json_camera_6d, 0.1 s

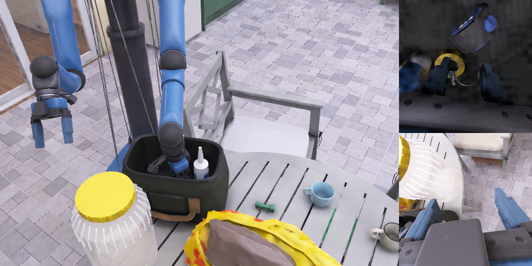R -430 26 1017, 14 99 -4, -94 15 31, 94. L -69 156 1205, 8 68 73, -49 -61 62, 50. Camera 1764, -4 -75 -66
{"right": {"position": [-0.430, 0.026, 1.017], "rotation": [-0.314, 0.009, -0.950, -0.939, 0.147, 0.311], "gripper": 0.094}, "left": {"position": [-0.069, 0.156, 1.205], "rotation": [-0.866, 0.412, -0.284, -0.493, -0.606, 0.624], "gripper": 0.050}}

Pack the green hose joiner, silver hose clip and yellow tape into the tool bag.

{"right": {"position": [-0.430, 0.026, 1.017], "rotation": [-0.314, 0.009, -0.949, -0.939, 0.147, 0.312], "gripper": 0.094}, "left": {"position": [-0.073, 0.170, 1.222], "rotation": [-0.867, 0.389, -0.311, -0.496, -0.620, 0.607], "gripper": 0.041}}
